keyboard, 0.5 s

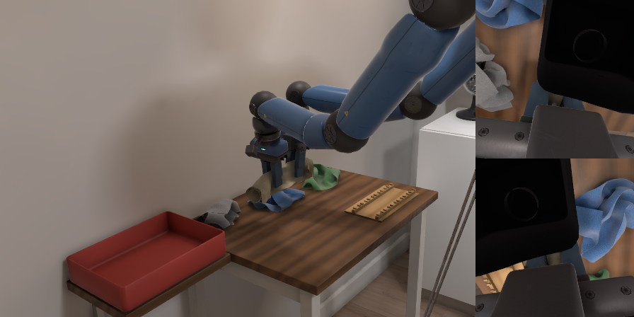R 134 568 1495, -9 99 -8, -72 0 70, 19. L 70 568 1429, 9 99 9, 72 0 -70, 19. Base. Camera 702, -2 33 94, 100 5 0

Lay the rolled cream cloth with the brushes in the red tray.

R> x4 L> x4 B 2 14 0.0
